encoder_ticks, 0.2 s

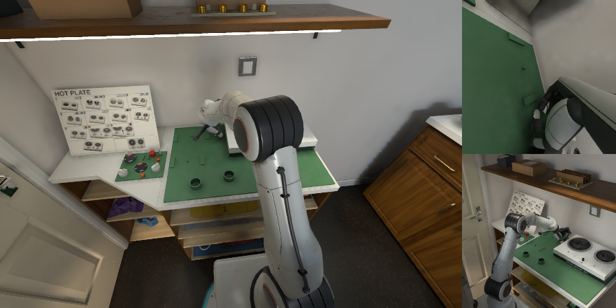R joints -15 29 93 -47 21 6, 782 132 14, 24 -41 -88, 86 51 -1, 12, tips 24 42 155, 25 88 157, 8 62 105, -14 57 94, -30 55 84. Torso joints 443. Base. Head -7 46. Camera 22 148 631, 69 -8 -72, -12 -99 0
1873,2381,3107,1510,2287,2111,12,24,42,155,25,88,157,8,62,105,-14,57,94,-30,55,84,443,0,0,2048,1970,2570

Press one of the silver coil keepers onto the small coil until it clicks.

1873,2381,3107,1509,2287,2111,6,24,44,155,25,82,157,8,62,105,-14,57,94,-30,55,84,443,0,0,2048,1970,2570
